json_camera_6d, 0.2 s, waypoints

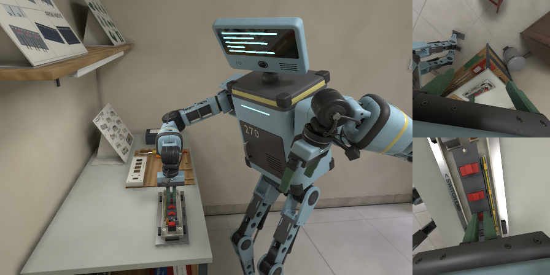R -149 262 1192, -2 93 36, -99 3 -13, 11. L 236 109 723, -18 84 51, -74 23 -63, 110. Base. Camera 715, 2 -94 -35
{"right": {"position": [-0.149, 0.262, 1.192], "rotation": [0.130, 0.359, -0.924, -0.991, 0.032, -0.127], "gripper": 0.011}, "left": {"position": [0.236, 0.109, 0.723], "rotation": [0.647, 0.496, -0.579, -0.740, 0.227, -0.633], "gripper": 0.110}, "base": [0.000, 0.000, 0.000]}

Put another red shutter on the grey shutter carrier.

{"right": {"position": [-0.149, 0.260, 1.191], "rotation": [0.131, 0.356, -0.925, -0.991, 0.029, -0.129], "gripper": 0.017}, "left": {"position": [0.235, 0.109, 0.723], "rotation": [0.658, 0.489, -0.572, -0.731, 0.234, -0.641], "gripper": 0.110}, "base": [0.000, 0.000, 0.000]}
